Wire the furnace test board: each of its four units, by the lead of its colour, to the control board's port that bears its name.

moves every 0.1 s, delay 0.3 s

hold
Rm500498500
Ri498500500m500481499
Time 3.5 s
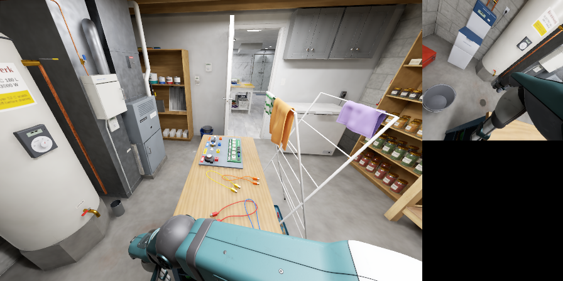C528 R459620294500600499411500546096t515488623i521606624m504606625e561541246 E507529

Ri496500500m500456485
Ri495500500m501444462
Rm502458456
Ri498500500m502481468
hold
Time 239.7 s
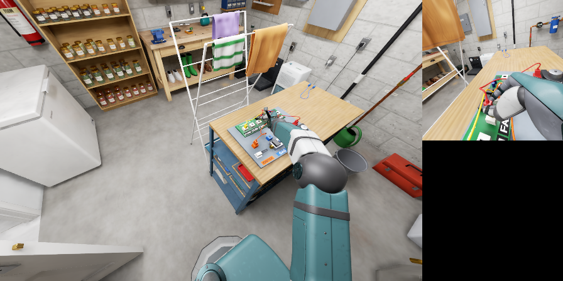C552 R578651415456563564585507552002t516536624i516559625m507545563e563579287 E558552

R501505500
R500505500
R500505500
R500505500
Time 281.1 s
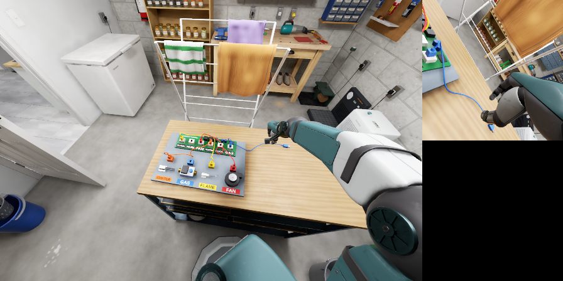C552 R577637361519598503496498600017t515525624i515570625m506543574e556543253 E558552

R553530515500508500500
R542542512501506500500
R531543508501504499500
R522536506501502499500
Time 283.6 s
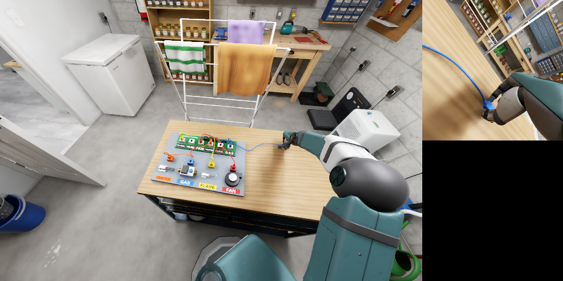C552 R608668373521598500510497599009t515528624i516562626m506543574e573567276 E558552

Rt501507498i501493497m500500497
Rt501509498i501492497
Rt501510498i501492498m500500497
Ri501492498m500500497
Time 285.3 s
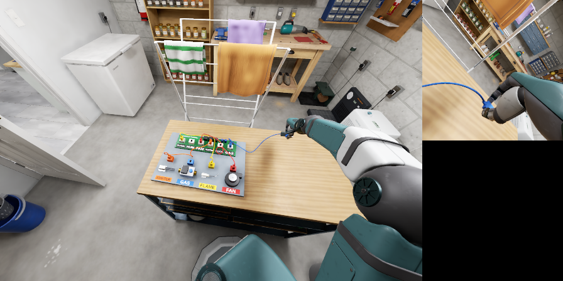C552 R598639371516598508514490598007t515530625i516559626m506544566e565551263 E558552

R439500487509504514500
R439501487508503515500
R439501487507503516500
R439501487507502516500
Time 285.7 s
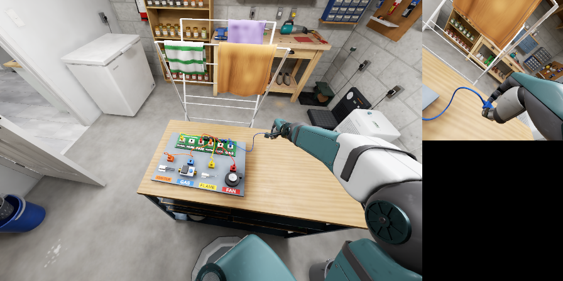C552 R574636366499598520525481595007t515530625i516559626m506544567e557543254 E558552

R438501487507501516500t501507498i500493498
R438501487506501517500t502508498
R438501487505500518500t502509497i501492497m500501499
R438501488504499518500i501491497m500501498
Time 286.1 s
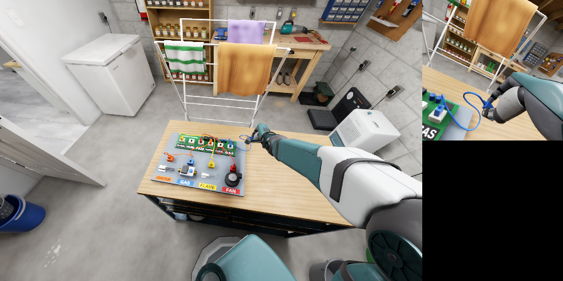C552 R548637361479593531533477591007t515530625i516559626m506544567e550540249 E558552

R438502487503499519500t501509498m500500497
R438502487503498519500m500500497
R439502488502498519500
R439503488501498519500
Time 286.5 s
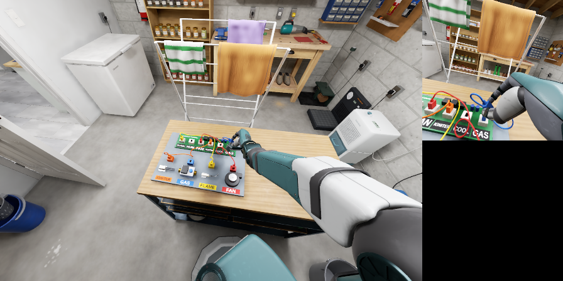C552 R519636355455580539540479589006t515530624i516559626m506545565e542540247 E558552

R439505487500497520500
R440509487499497519500
R446521489498497517500
R454533491497497514500
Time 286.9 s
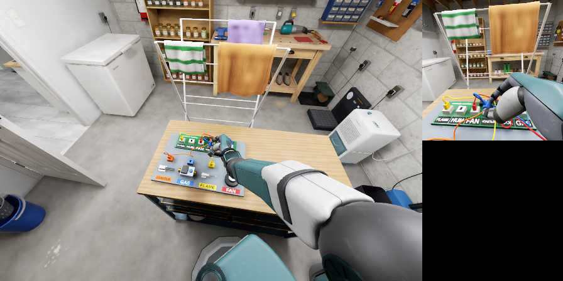C552 R496637351436566539542487590006t515530625i516559626m506545563e537541249 E558552

R464537493497498511500
R474534495498498508500
R486527497499499505500t501508498i501493498
R495521498t501505499i501495499m500500501
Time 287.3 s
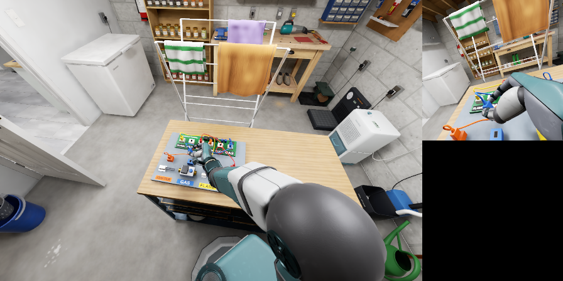C552 R474645346420549535540500592006t515530625i516559626m506545563e527548257 E558552

R502511498499499498500m500500503
R506502498498499494500t500505499
R506497499496497488500m500500503
R504497500493495484500
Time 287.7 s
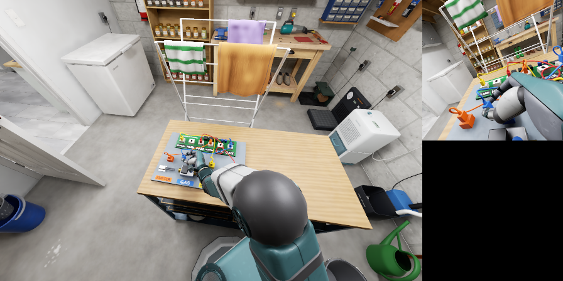C552 R467656345416544533539505592007t515530625i516559626m506545563e520557265 E558552

R502497501493493482500
R502496501493492482500
R502496501494491482500
R502497501495490482500t501506498
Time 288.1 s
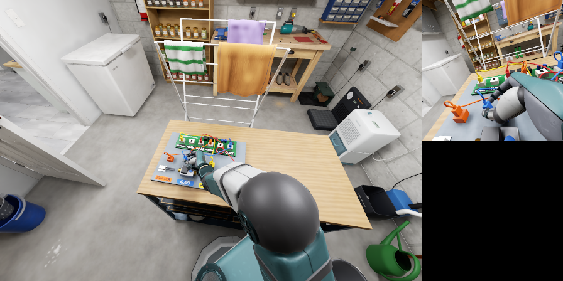C552 R469657344424560525535505594007t515530625i516559626m506544567e523552261 E558552

R501498501496490484500
R500498501497491487500m500499501
R500499501499494493500
R500499500t500505499
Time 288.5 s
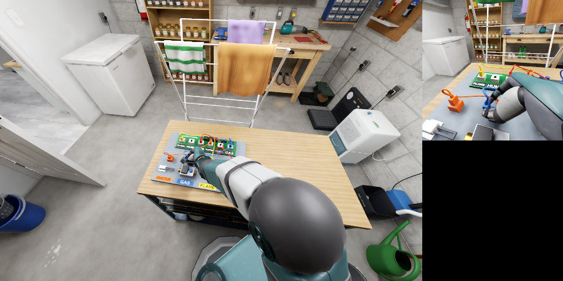C552 R470657344440579510523505597007t515530625i516559626m506544567e524550258 E558552

R498497500
R496493501
R497488501
R499486500
